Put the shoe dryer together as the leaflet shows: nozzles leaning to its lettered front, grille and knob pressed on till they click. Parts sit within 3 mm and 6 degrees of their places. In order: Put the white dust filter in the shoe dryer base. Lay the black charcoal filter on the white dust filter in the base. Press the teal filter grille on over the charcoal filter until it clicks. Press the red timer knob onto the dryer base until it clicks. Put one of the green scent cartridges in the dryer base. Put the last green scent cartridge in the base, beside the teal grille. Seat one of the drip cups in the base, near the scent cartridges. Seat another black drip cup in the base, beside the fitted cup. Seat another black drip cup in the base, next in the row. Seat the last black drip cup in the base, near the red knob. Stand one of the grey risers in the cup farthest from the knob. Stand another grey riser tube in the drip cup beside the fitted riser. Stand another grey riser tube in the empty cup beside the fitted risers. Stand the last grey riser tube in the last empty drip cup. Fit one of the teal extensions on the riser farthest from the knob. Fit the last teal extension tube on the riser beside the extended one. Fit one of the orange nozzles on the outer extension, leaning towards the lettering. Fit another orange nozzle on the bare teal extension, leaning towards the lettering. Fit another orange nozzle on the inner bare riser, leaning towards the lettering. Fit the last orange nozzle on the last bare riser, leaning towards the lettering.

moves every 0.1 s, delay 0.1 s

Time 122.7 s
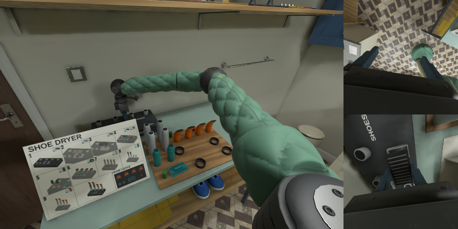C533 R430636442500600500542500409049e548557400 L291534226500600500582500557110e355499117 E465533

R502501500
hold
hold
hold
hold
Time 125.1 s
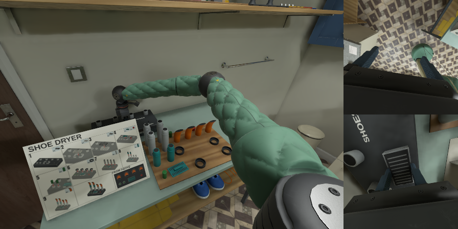C533 R430644442500600500542500409049e547560400 L291534226500600500582500557110e355499117 E465533

R501504500
R501504499
R501503499
R501504500
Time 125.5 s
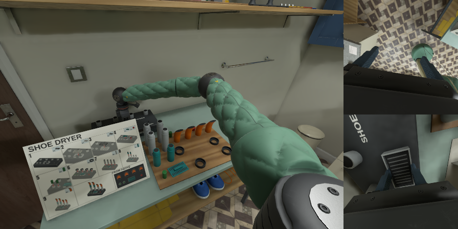C533 R430646442500600500542500409049e547561400 L291534226500600500582500557110e355499117 E465533

R502505500
hold
R501499500
hold
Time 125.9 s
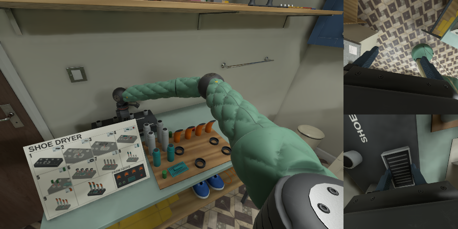C533 R430646442500600500542500409049e547562401 L291535226500600500582500557110e355499118 E465533

hold
hold
hold
hold
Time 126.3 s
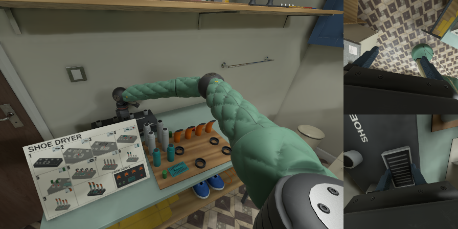C533 R430646442500600500542500409049e547561400 L291534226500600500582500557110e355499117 E465533

R502500499500501500513
hold
R502499500500500500500
hold
hold
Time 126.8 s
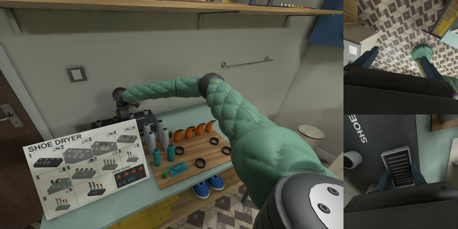C533 R430646442500600500542500409049e547562401 L291534226500600500582500557110e355499118 E465533

hold
hold
hold
R501494499
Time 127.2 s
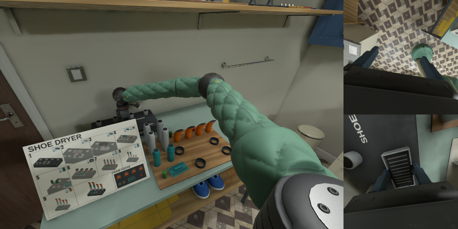C533 R430646442500600500542500409062e547561400 L291534226500600500582500557110e355499117 E465533

R501485499
R502473500
R502459500
R503448498
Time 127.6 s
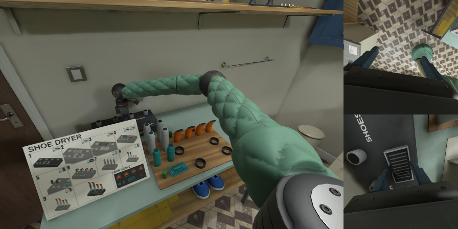C533 R430639442500600500542500409062e548559400 L291534226500600500582500557110e355499117 E465533

R506440495
R510437492e505474499
R515437488e510472498
R522442483500500500478e518475497
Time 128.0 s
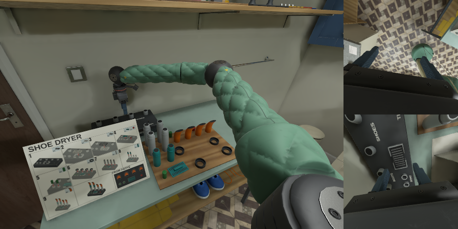C533 R434610439500600500542500409062e555545400 L291534226500600500582500557110e355499117 E465533

R530450476500499500500
R538462469
R544477464499499500500
R548491461e545498492
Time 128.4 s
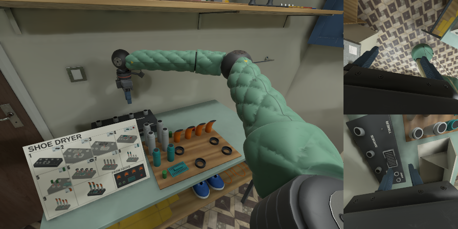C533 R446594428500600501543501410040e568539398 L291534226500600500582500557110e355499118 E465533

R550503458499498499500
R548512459
R547519460499499500500
R547524461499499500500e542514487
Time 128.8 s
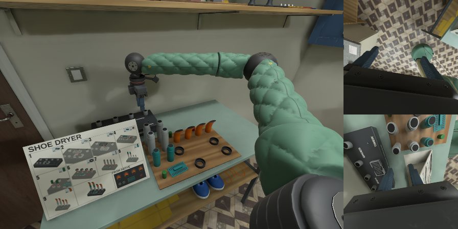C533 R466596411500600501545501410040e589540393 L291534226500600500582500557110e355499118 E465533

R546527461499498500500e541513485
R545529462e540514484
R545531463499499499500
R543533464499499499500
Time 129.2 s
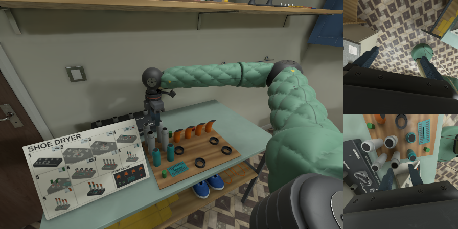C533 R484608394500600500546501411040e609546386 L290534226500600500582500557110e354499118 E465533

R542536464
R539539467500499500500
R536542470
R530543475499499500500e521512485
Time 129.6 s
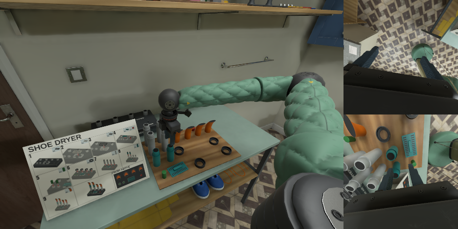C533 R501625380500600501548500412040e625554377 L290535226500600500582500557110e354499118 E465533

R523543481e513509491
R515538488
R509533493
R505526496
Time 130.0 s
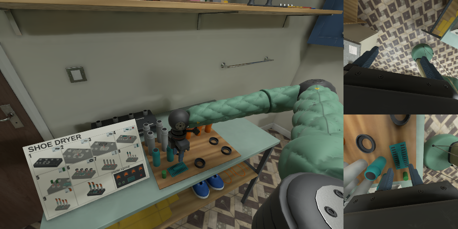C533 R509644372500600500548499412040e632560371 L290534227500600500582500557110e353499119 E465533

R503519498
R502511499
R501504499
hold
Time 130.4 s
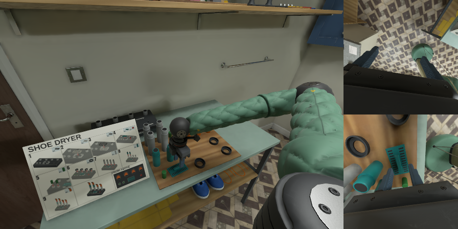C533 R510650371500600499548499412040e631561372 L290534226500600500582500557110e354499119 E465533

hold
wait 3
R500500500
hold
hold
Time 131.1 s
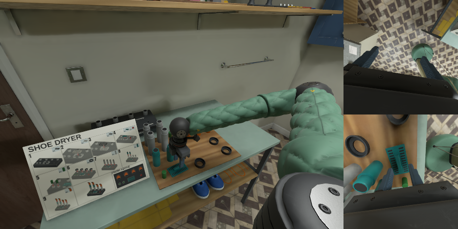C533 R510650372500600500548499412040e631561372 L290534226500600500582500557110e354499119 E465533

hold
R502509500
R503519501501500500500
R502522501
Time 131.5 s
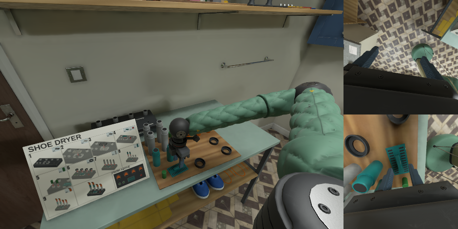C533 R510652372500600499548499412040e631562372 L290534226500600500582500557110e354499119 E465533

R501521500
R501516500
R501510499
R501504500
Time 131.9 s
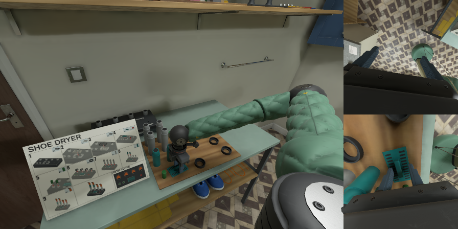C533 R510661372501600500548500412040e629564373 L290534226500600500582500557110e354499119 E465533

R501501500
hold
R501499499500500501460
hold
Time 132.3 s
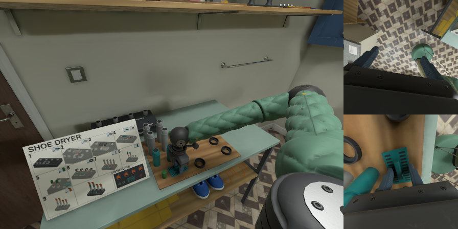C533 R510662372500600500548500412034e629565374 L290534226500600500582500557110e354499119 E465533

hold
R501500500
hold
hold
R501496500e495496503
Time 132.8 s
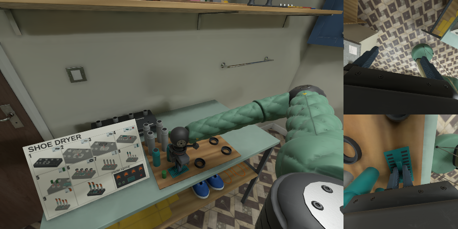C533 R510662372500600500548500412011e629565374 L290534226500600500582500557110e354499119 E465533

R501490500
R501478500
R501467500
R499452501
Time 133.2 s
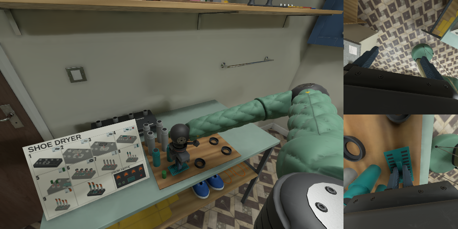C533 R510656372500600500548501412011e630563373 L290535226500600500582500557110e354499118 E465533

R497442503
R493436506e498483502 Le497499505
R489437509e492482506
R484436515e484483511
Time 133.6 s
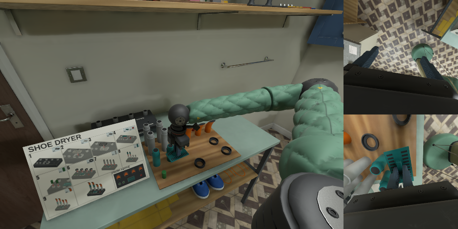C533 R507631374499600501548501412011e632557371 L290534227500600500582500557110e353499119 E465533

R480441518e478483515
R474444523e471480519
R469449527500501500500e463480522
R463455532e458480524
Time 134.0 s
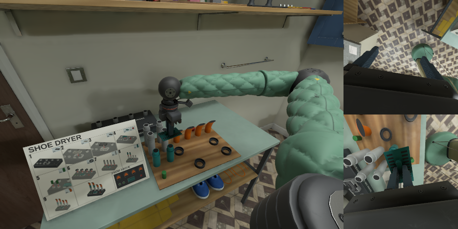C533 R496604384500600500548500412011e622548378 L290535227500600500582500557110e354499119 E465533

R459462536500501500500e452481525
R456471539e450482524
R455479539501502500500
R453484541
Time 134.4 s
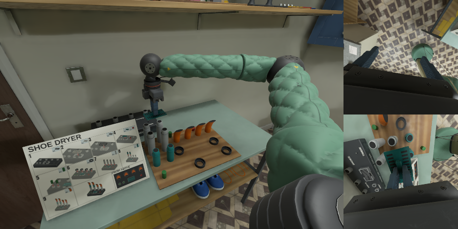C533 R477591401500600500546499411011e603540388 L290535226500600500582500557110e354499118 E465533

R451490543501502501500
R452497542e444495517
R452504542501501501500e442496515
R453511542501501500500e442501513
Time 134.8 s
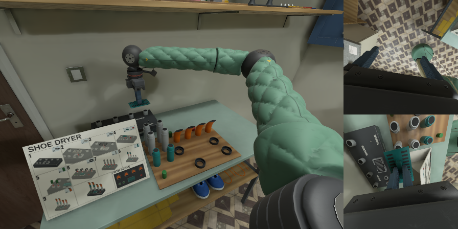C533 R458589417500600500545500410011e586538394 L290534226500600500582500557110e354499118 E465533

R455521541501502500500e441510512
R459532537e447515509
R465542532e452520507
R473552526e460525505
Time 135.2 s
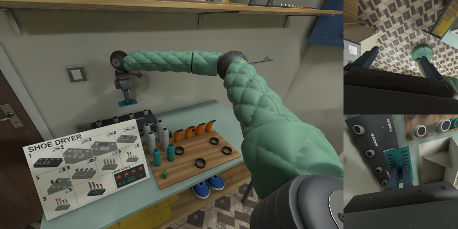C533 R440599434501600499543499410011e564539398 L291534226500600500582500557110e355499118 E465533

R480558519e465529504
R489556512e473530503
R494551507e479528502
R498544504e485523500
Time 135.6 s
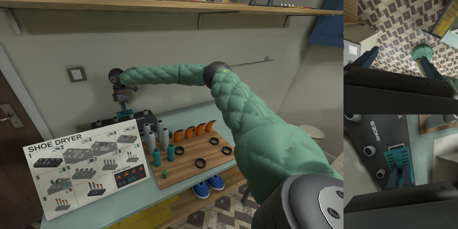C533 R431623441501600500543500410011e551550400 L291535226500600500582500557110e355499117 E465533

R500535501e488518500
R502523500
R501512500
R502509499
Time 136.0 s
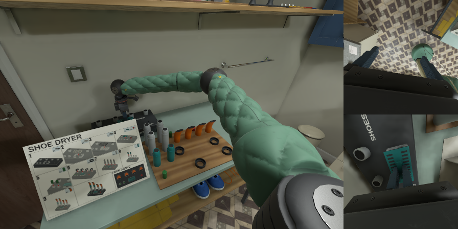C533 R430636442500600500543500410011e549556400 L291534226500600500582500557110e355499117 E465533

R502502500
hold
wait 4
R502498499
hold
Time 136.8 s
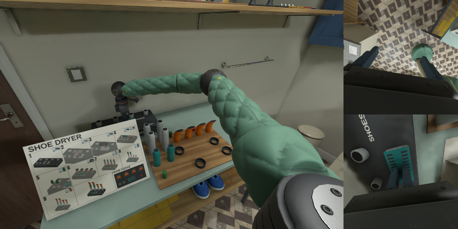C533 R431638442500600500543500410011e549558400 L291534226500600500582500557110e355499117 E465533

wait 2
R501500500
R500502500499500501500
R500503500
R500504500
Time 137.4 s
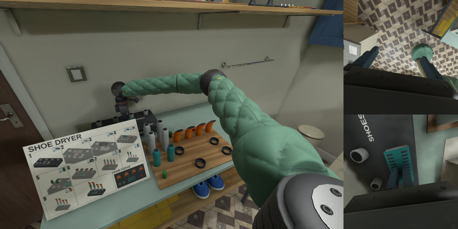C533 R430638442500600500543500410011e548558400 L291534226500600500582500557110e355499117 E465533

R501504500
R501504499
R502504499
R502504499
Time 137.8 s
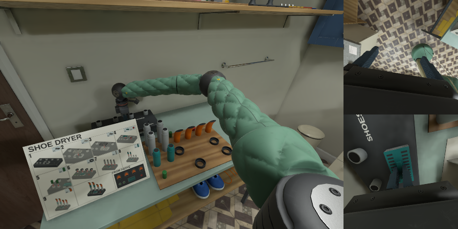C533 R430641442500600499543500410011e548559400 L291534226500600500582500557110e355499117 E465533

R502505500
R501507500
R501509500
R501511500
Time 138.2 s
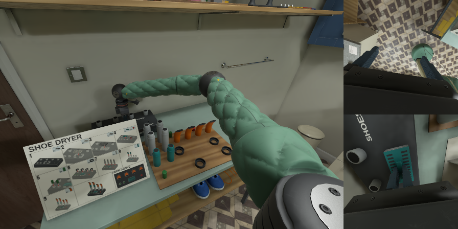C533 R430641443500600500543500410011e547560401 L291535226500600500582500557110e355499118 E465533

R502514500
R502515500
R502516500
R501500501
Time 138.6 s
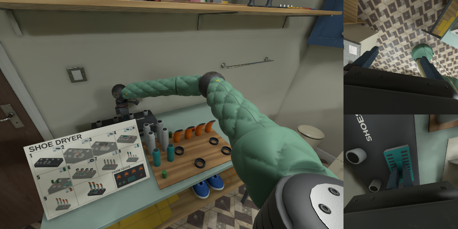C533 R429641443500600500543500410011e547561402 L291535227500600500582500557110e354499119 E465533

R501500500
R501500500 L502498500
hold
hold
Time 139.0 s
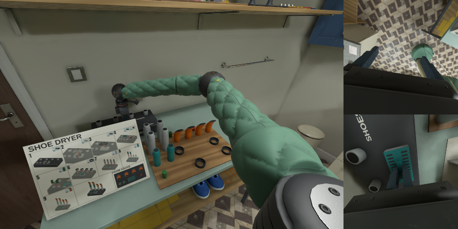C533 R430641442500600499543499410011e548560401 L291535226500600500582500557110e355499118 E465533

hold
R501498499
hold
hold
